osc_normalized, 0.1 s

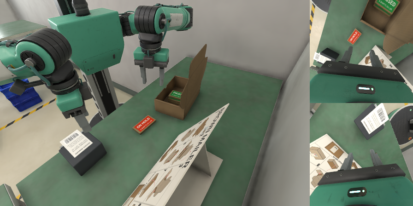R 644 -271 1022, -3 1 -100, -97 25 3, 55. L 624 -1 1020, -3 -2 -100, 80 59 -3, 55. Base. Camera 1021 -292 1339, -61 45 -66, 64 77 -7

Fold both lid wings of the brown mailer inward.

[0.000, 0.000, 0.000, 0.000, 0.000, 0.000, 0.00, 0.000, 0.000, 0.000, 0.000, 0.000, 0.000, 0.00, -0.099, 0.095, 0.086]
